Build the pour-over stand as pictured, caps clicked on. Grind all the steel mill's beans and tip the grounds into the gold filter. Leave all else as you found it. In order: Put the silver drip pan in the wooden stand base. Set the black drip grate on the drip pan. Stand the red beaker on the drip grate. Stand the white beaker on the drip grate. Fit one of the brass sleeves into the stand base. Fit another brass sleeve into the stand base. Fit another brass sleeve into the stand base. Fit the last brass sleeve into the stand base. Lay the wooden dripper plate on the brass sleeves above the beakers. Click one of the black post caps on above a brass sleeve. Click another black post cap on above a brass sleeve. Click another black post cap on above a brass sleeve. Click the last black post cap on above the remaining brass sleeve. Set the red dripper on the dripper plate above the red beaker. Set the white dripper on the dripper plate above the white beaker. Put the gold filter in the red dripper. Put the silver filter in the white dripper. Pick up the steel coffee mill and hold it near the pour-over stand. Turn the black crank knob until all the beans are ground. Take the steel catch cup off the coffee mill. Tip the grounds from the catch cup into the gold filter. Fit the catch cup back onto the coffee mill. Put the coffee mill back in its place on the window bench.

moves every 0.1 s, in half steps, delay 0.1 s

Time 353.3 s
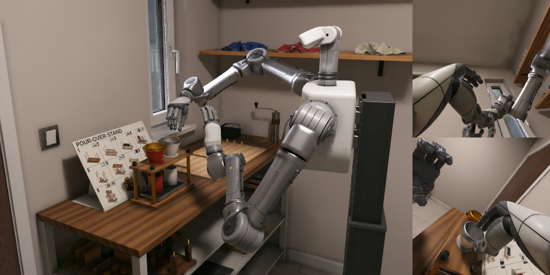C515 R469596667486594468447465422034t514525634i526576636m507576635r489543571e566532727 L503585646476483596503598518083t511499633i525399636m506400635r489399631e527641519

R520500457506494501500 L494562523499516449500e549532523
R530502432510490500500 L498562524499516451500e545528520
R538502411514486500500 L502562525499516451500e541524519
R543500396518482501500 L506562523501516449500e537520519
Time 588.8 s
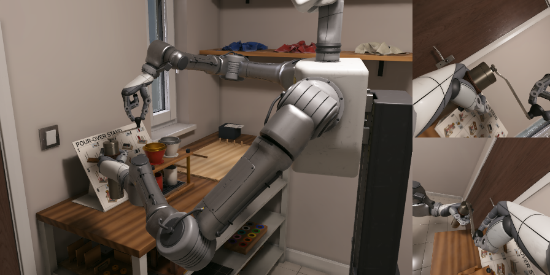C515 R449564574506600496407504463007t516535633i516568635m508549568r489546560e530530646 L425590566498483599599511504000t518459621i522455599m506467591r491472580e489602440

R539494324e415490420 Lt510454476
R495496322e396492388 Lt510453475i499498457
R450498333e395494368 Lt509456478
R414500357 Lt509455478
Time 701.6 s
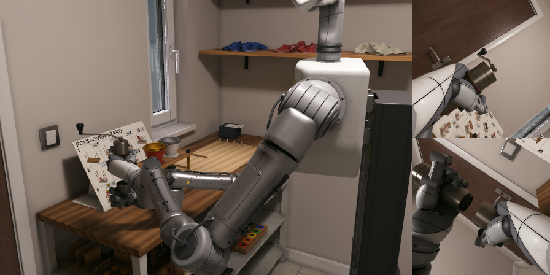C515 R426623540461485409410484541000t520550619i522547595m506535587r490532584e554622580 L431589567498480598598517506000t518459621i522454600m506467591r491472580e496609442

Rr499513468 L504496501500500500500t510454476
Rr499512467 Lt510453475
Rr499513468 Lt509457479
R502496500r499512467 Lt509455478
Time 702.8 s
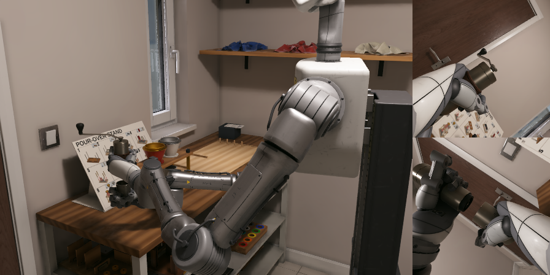C515 R426622540461485409410484541000t520549619i522547595m506535587r491532584e554622580 L431589567498479598598517506000t518459621i522454600m506467591r491472580e497609442

Rr499513468 Lt510454476
Rm500512469r499512467 Lt510453475
Rr499513468 Lt509456478
Rr499512467 Lt509455477
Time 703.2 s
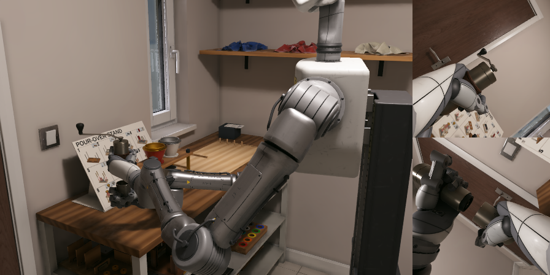C515 R426622540461485409410484541000t520549619i522547595m506535587r491532584e554622580 L431589567498479598598517506000t518459621i522454600m506467591r491472580e497609442

Rr499513468 Lt510454476
Rr498512467 Lt510453475
Rr498513468 Lt509457479
Rr499512467 Lt509455478
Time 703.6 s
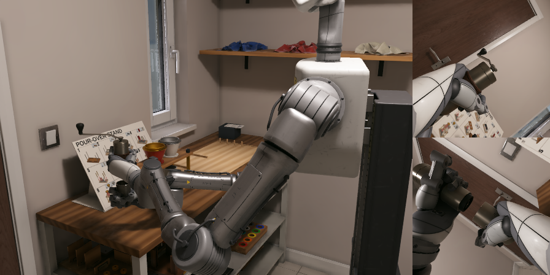C515 R426622540461485409410484541000t520549619i522547595m506535587r490532584e554622580 L431589567498479598598517506000t518459621i522454600m506467591r491472580e497609442

Rr499513468 Lt510454476
Rr499512467 Lt510453475
Rr499513468 Lt509456478
Rr499512467 Lt509455477
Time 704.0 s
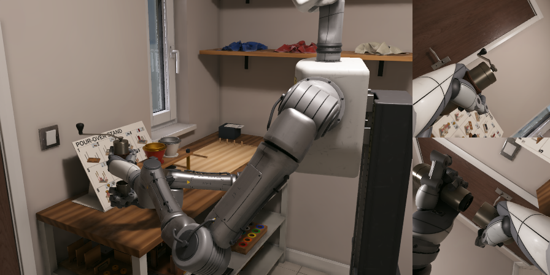C515 R426622540461485409410484541000t520549619i522547595m506535587r491532584e554622580 L431589567498479598598517506000t518459621i522454600m506467591r491472580e497609442

Rr498513468 Lt510454476
Rr498512467 Lt510453475
Rr498513468 Lt509457479
Rr499512467 Lt509455478
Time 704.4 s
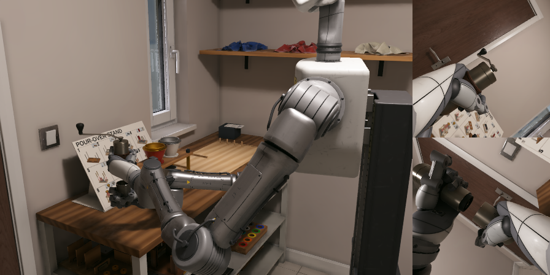C515 R426622540461485409410484541000t520549619i522547595m506535587r490532584e554622580 L431589567498479598598517506000t518459621i522454600m506467591r491472580e497609442

Rr499513468 Lt510454476
Rr499512467 Lt510453475
Rr499513468 Lt509456478
Rr499512467 Lt509455477
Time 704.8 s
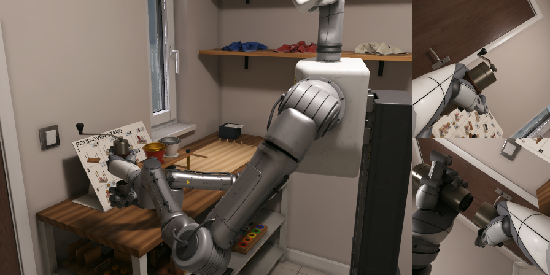C515 R426622540461485409410484541000t520549619i522547595m506535587r490532584e554622580 L431589567498479598598517506000t518459621i522454600m506467591r491472580e497609442

Rr499513468 Lt510454476
Rr499512467 Lt510453475r500483471
Rr498513468 Lt509457479
Rr498512467 Lt509455478
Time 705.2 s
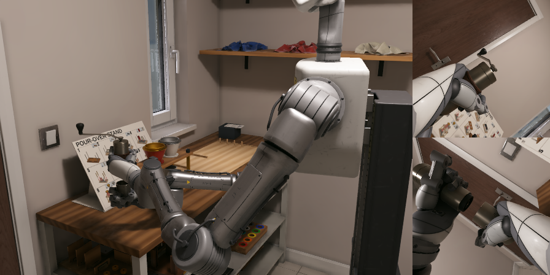C515 R426622540461485409410484541000t520549619i522547595m506535587r491532584e554622580 L431589567498479598598517506000t518459621i522454600m506467591r491472580e497609442

R505496505r498513468 Lt510454476
R512494522r499512467 Lt510453475
R519490542500502500500r499513468 Lt509456478
R525480563502504498500r499512467 L504498501t509455477
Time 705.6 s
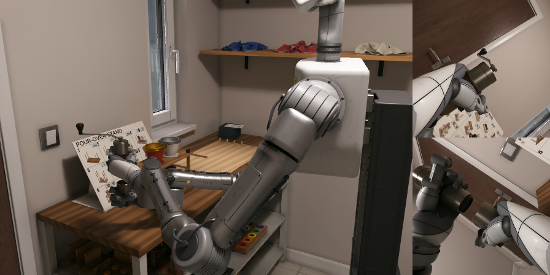C515 R426622541461485409410484541000t520549619i522547595m506535587r490532584e555623581 L431589567498479598598517506000t518459621i522454600m506467591r491472580e497609442

R530470574r499513468e528500570 Lt510454476
R531460579502502500500r499512467e527494578 Lt510453475i500499457
R527452576502504500500r499513468 Lt509457479
R522448573504504501500r499512467 Lt509455478
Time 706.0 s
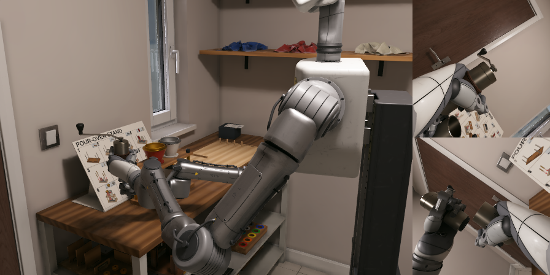C515 R431617556459487410411484543000t520549619i522547595m506535587r491532584e562623595 L431589567498479598598517506000t518459621i522454600m506467591r491472580e497609442

R520446571504504501500r498513468 Lt510454476
R518442570r498512467 Lt510453475r501483471
R518440570502504498500r498513468 Lt509456478
R516442570502504498500r499512467e513454590 Lt509455477
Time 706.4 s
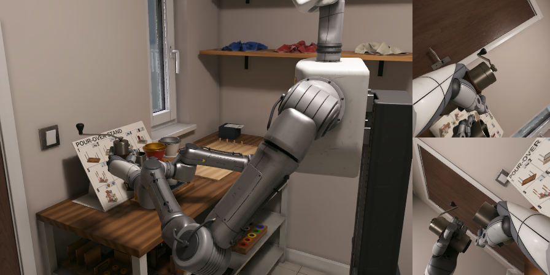C515 R435606572457489411412483545000t520549619i522547595m506535587r490532584e567619612 L431589567498479598598517506000t518459621i522454600m506467591r491472580e497609442

R516444572504504501500m501512469r499513468 Lt510454476
R516444572504504501500r499512467 Lt510453475i499498457
R516444570504504499500r499513468 Lt509457479
R516446570502504498500r499512467 Lt509455478
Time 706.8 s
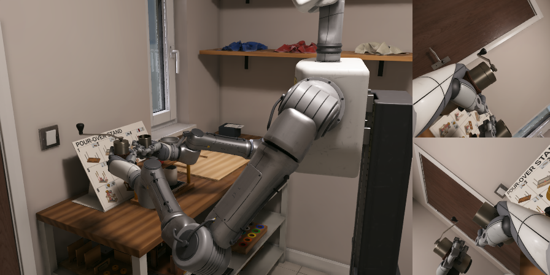C515 R438594589453492412414483547000t520549619i522547595m506535587r490532584e571605634 L431589567498479598598517506000t518459621i522454600m506467591r491472580e497609442

R515448574502506500500r499513468 Lt510454476
R515452576504506501500r498512467 Lt510453475
R515456578504504499500r498513468e514472527 Lt509456478
R514460580504504499500r499512467e511480518 Lt509455477
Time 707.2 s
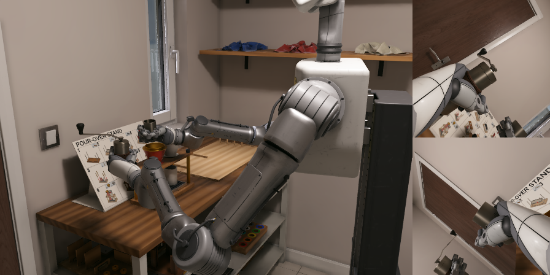C515 R441584606450494414415482550000t520549619i522547595m506535587r490532584e576597643 L431589567498479598598517506000t518459621i522454600m506467591r491472580e497609442

R514466580r499513468e508490510 Lt510454476
R514474582502504500500r499512467 Lt510453475
R514482580502504500500r499513468 Lt509457479
R512498569r499512467 Lt509455478
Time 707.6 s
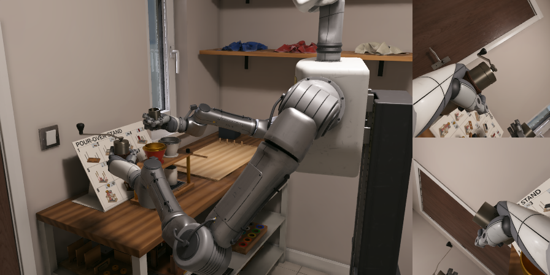C515 R443578623448496415417482552000t520549619i522547595m506535587r491532584e578596645 L431589567498479598598517506000t518459621i522454600m506467591r491472580e497609442

R511510553502502500500r498513468 Lt510454476
R507516530m500512469r498512467 Lt510453475
R504514511r498513468 Lt509456478
R502510502r499512467 Lt509455477
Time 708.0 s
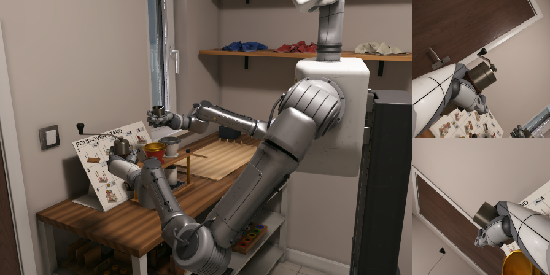C515 R445580633447496415417481553000t520549619i522547595m506535587r490532584e578598643 L431589568498479598598517506000t518459621i522454600m506467591r491472580e497609442

R502504498r499513468 Lt510454476
R503502496r499512467 Lt510453475m499489465
R503502496r499513468 Lt509457479
Rr499512467 Lt509455478
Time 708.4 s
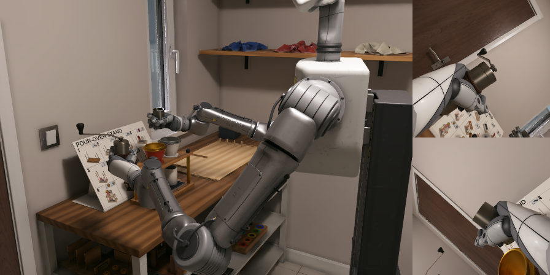C515 R445582634447496416417481553000t520549619i522547595m506535587r490532584e578600641 L431589567498479598598517506000t518459621i522454600m506467591r491472580e497609442

R501498496r499513468 Lt510454476
Rr499512467 Lt510453475
Rr498513468 Lt509456478m500489465
Rr498512467 Lt509455477
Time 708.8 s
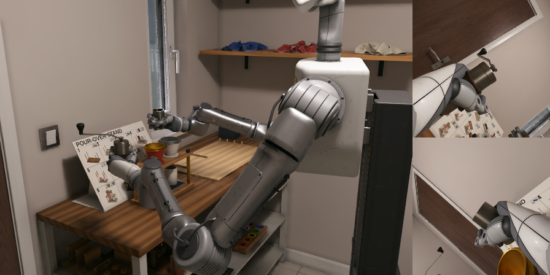C515 R445583634447496416417481553000t520549619i522547595m506535587r491532584e578600641 L431589567498479598598517506000t518459621i522454600m506467591r491472580e497609442

Rr498513468 Lt510454476
Rr499512467 Lt510453475r500483471
Rr499513468 Lt509457479
R503498494r499513467 Lt509455478
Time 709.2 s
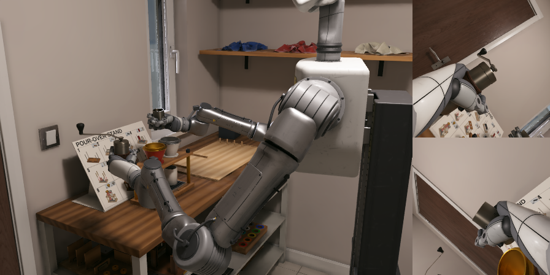C515 R445583634447496416417481553000t520549619i522547595m506535587r490532584e578600641 L431589567498479598598517506000t518459621i522454600m506467591r491472580e497609442

R501498494r499513468 Lt510454476
Rr499512467 Lt510453475
Rr499513468 Lt509456478
R503496496r499512467 Lt509455477
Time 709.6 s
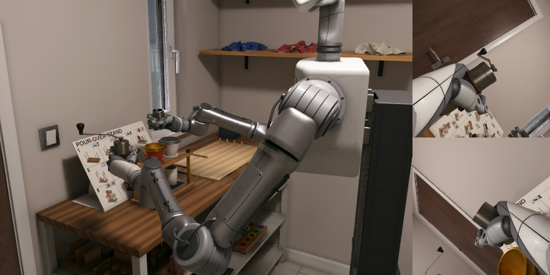C515 R445583634447496416417481553000t520549619i522547595m506535587r491532584e577600641 L431589567498479598598517506000t518459621i522454600m506467591r491472580e497609442

Rr498513468 Lt510454476
Rr498512467 Lt510453475
Rr498513468 Lt509457479
Rr499513467 Lt509455478
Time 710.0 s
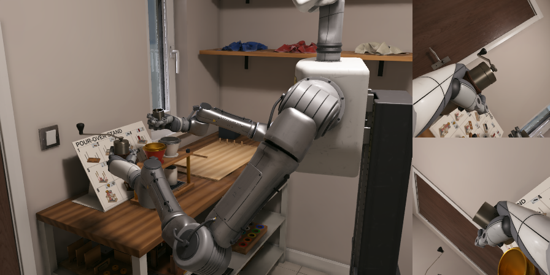C515 R445583634447496416417481553000t520549619i522547595m506535587r490532584e578600641 L431589567498479598598517506000t518459621i522454600m506467591r491472580e497609442

Ri499499463r499513468 Lt510454476
Rr499513467 Lt510453475
Rr499513468 Lt509456478
Rm501512469r499512467 Lt509455477
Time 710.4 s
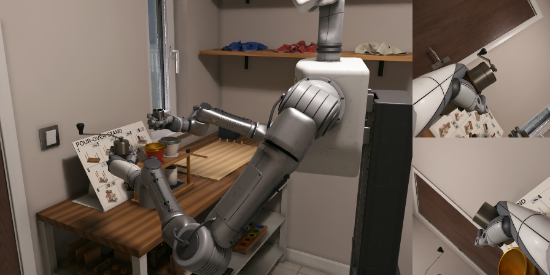C515 R445583634447496416417481553000t520549619i522547595m506535587r491532584e578600641 L431589567498479598598517506000t518459621i522454600m506467591r491472580e497609442

Rr499513468 Lt510454476
Rr499512467 Lt510453475r501483471
Rr498513468 Lt509457479
Rr498512467 Lt509455478
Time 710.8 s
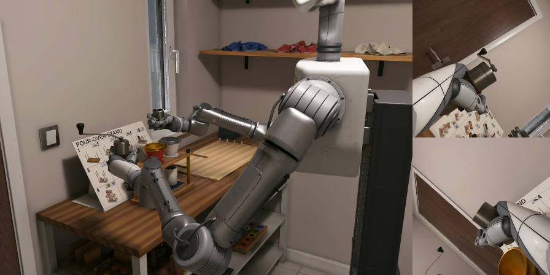C515 R445583634447496416417481553000t520549619i522547595m506535587r491532584e578600641 L431589567498479598598517506000t518459621i522454600m506467591r491472580e497609442

Rr498513468 Lt510454476
Rr499513467 Lt510453475
Rr499513468 Lt509456478
Rr499513467 Lt509455477
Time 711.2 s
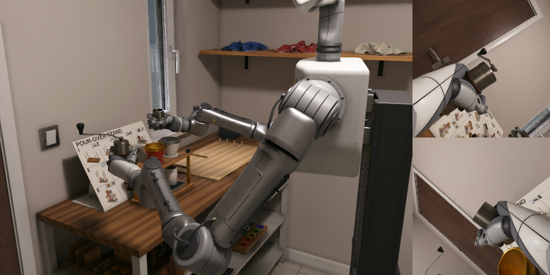C515 R445583634447496416417481553000t520549619i522547595m506535587r490532584e578600641 L431589567498479598598517506000t518459621i522454600m506467591r491472580e497609442

Rr499513468 Lt510454476
Rr499512467 Lt510453475
Rr498513468 Lt509457479
Rm500512469r498512467 Lt509455478
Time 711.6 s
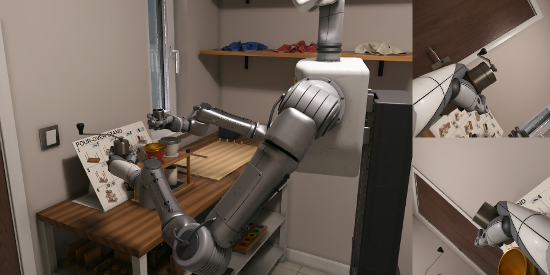C515 R445583634447496416417481553000t520549619i522547595m506535587r491532584e578600641 L431589567498479598598517506000t518459621i522454600m506467591r491472580e497609442

Rr499513468 Lt510454476
Rr499513467 Lt510453475
Rr499513468 Lt509456478
Rr499512467 Lt509455477
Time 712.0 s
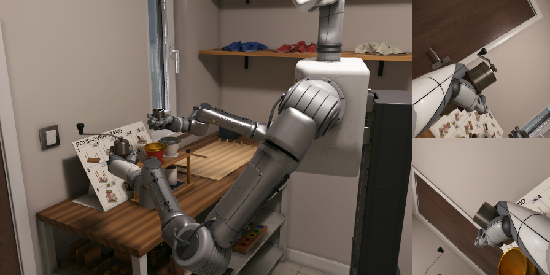C515 R445583634447496416417481553000t520549619i522547595m506535587r491532584e578600641 L431589567498479598598517506000t518459621i522454600m506467591r491472580e497609442

Rr498513468 Lt510454476
Rr498512467 Lt510453475
R504504499509500495500r499513468 Lt509457479
R509514504522500490500r499513467 Lt509455478i500499457
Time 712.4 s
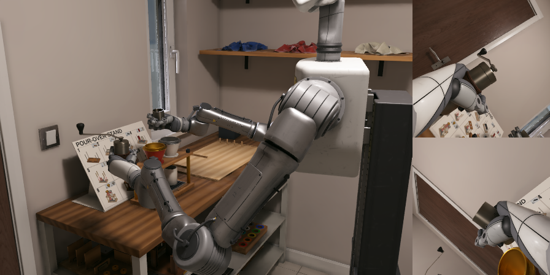C515 R445583634447496416417481553000t520549619i522547595m506535587r490532584e578600641 L431589567498479598598517506000t518459621i522454600m506467591r491472580e497609442

R513522506531500487500r499513468 Lt510454476
R515526509535500486500r499513467e513452541 Lt510453475
R513526508537500484500r499513468 Lt509456478
R511522508537500484500r499512467 Lt509455477
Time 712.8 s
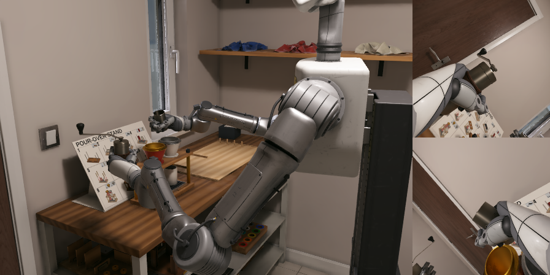C515 R447589636447520417415478549000t520549619i522547595m506535587r491532584e582590650 L431589567498479598598517506000t518459621i522454600m506467591r491472580e497609442

R509518508537500484500r498513468 Lt510454476
R509516508537500484500r498512467 Lt510453475
R509514506537500484500r498513468 Lt509457479
R507514505537500484500r499513467 Lt509455478i499498457
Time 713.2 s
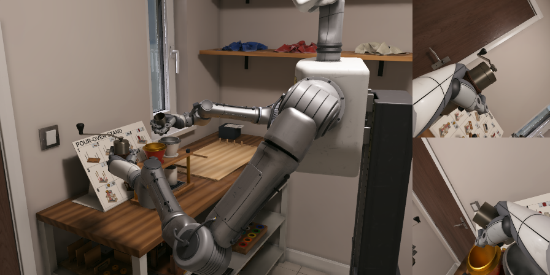C515 R448595638451547426413476542000t520549619i522547595m506535587r490532584e584578657 L431589567498479598598517506000t518459621i522454600m506467591r491472580e497609442

R505510505537500484500r499513468 Lt510454476
R505508505537500484500r499513467 Lt510453475
R506506503537500484500r499513468 Lt509456478
R504502503537500486500m501512469r499513467 Lt509455477
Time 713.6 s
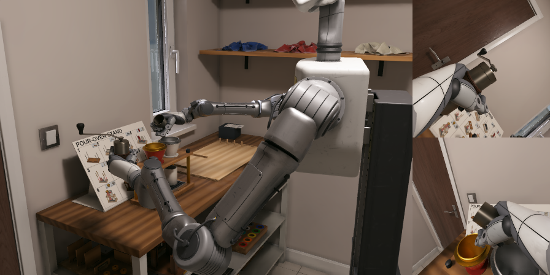C515 R450599641458570442410475536000t520549619i522547595m506535587r491532584e583573660 L431589567498479598598517506000t518459621i522454600m506467591r491472580e497609442

R504500503535500486500r498513468 Lt510454476
R504500503535500486500r498512467 Lt510453475
R504498501537500484500r498513468 Lt509457479
R504498501537498484500r499513467 Lt509455478
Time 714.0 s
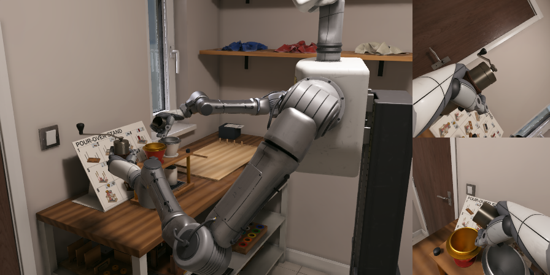C515 R450601643466586462407476529000t520549619i522547595m506535587r490532584e579570660 L431589567498479598598517506000t518459621i522454600m506467591r491472580e497609442

R504496501535498484500r499513468 Lt510454476
R504498499535500484500r499513467 Lt510453475
R503496496537500486500r499513468 Lt509456478
R503496496537500486500r499513467 Lt509455477
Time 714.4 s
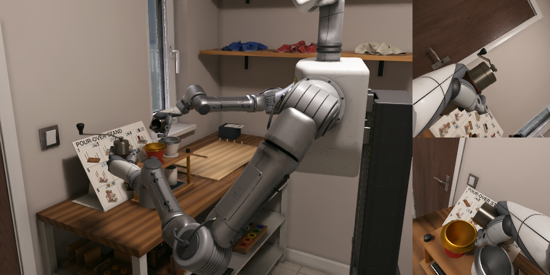C515 R451601644477596486405480523000t520549619i522547595m506535587r491532584e574567660 L431589567498479598598517506000t518459621i522454600m506467591r491472580e497609442

R502496498537500484500r499513468 Lt510454476
R501496496535500484500m500512469r498513467 Lt510453475
R501496496535500484500r498513468 Lt509457479
R501496494535500484500r498513467 Lt509455478
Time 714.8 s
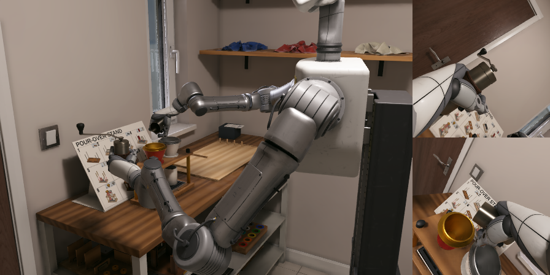C515 R452601646487598512403485519000t520549619i522547595m506535587r490532584e567565660 L431589567498479598598517506000t518459621i522454600m506467591r491472580e497609442

R501496492537500484500r499513468 Lt510454476r500483471
R501496492537500484500r499513467 Lt510453475
R499496492537500484500r499513468 Lt509456478
R499494492535500484500r499513467 Lt509455477
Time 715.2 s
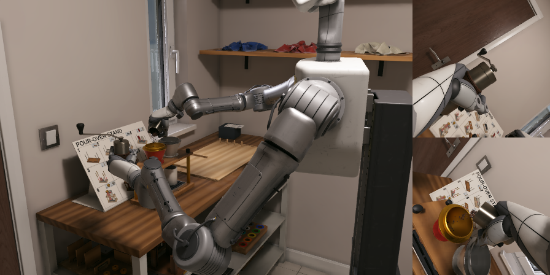C515 R452601646497594535402491516000t520549619i522547595m506535587r491532584e561564658 L431589567498479598598517506000t518459621i522454600m506467591r491472580e497609442

R498492489535500484500r499513468 Lt510454476
R498492487535498484500r498513467 Lt510453475
R500492490531500487500r498513468 Lt509457479
R499492492522500492500r498513467e468494486 Lt509455478
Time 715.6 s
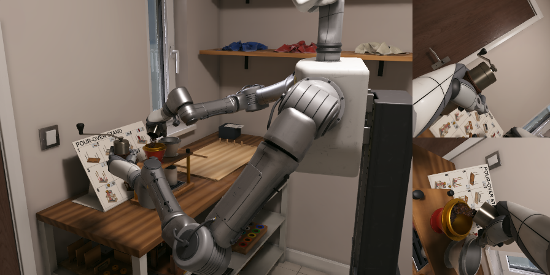C515 R452600646507581558401498514000t520549619i522547595m506535587r491532584e552563654 L431589567498479598598517506000t518459621i522454600m506467591r491472580e497609442

R501494494513500494500r499513468e479492492 Lt510454476
Rr499513467 Lt510453475
Rr499513468 Lt509456478
Rr499513467 Lt509455477
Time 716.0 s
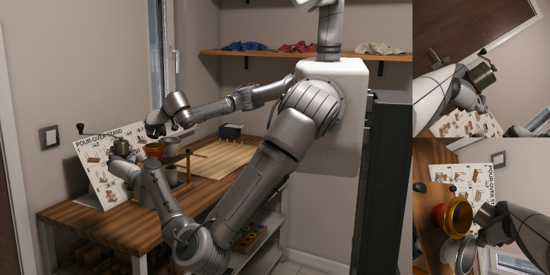C515 R451599645510574567401501514000t520549619i522547595m506535587r491532584e548562653 L431589567498479598598517506000t518459621i522454600m506467591r491472580e497609442

Rr499513468 Lt510454476m500489465
Rr498513467 Lt510453475
Rr498513468 Lt509457479
Rm501512469r498513467 Lt509455478r501483471
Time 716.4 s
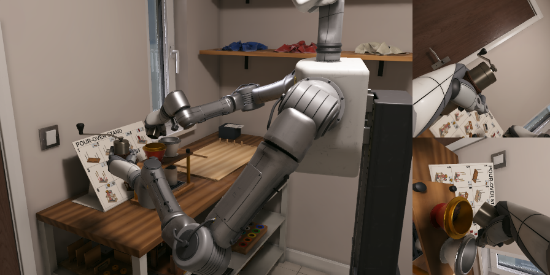C515 R451599645510574566401501514000t520549619i522547595m506535587r491532584e548562653 L431589567498479598598517506000t518459621i522454600m506467591r491472580e497609442

Rr499513468 Lt510454476
Rr499513467 Lt510453475
Rr499513468 Lt509456478
Rr499513467 Lt509455477
Rr498513468 Lt510454476
R502498500493500505500r498513467 Lt510453475
R504500503480500509500r498513468 Lt509457479
R507502505469500513500r499513467 Lt509455478
